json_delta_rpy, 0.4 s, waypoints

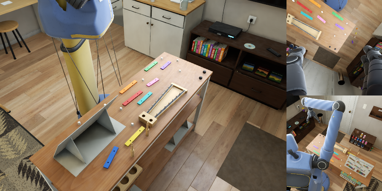R 695 8 664, 0 0 -100, 0 100 0, 152, tips 0 -92 177, 15 90 178, -15 90 178. Base. Camera 700 -1465 1131, -13 71 -70, 98 18 1

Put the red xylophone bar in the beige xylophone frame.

{"arm": {"position": {"x": -19.3, "y": -28.4, "z": -39.0}, "rotation": {"roll": -0.5, "pitch": -0.1, "yaw": 3.9}, "grip": 0.84, "thumb": {"thumb_x": 0.0, "thumb_y": 16.1, "thumb_z": -0.5}, "index": {"index_x": 0.0, "index_y": -17.4, "index_z": -0.5}, "middle": {"middle_x": 0.0, "middle_y": -17.4, "middle_z": -0.5}}, "base": {"forward": 0.0, "left": -0.1, "turn_left": 0.0}}
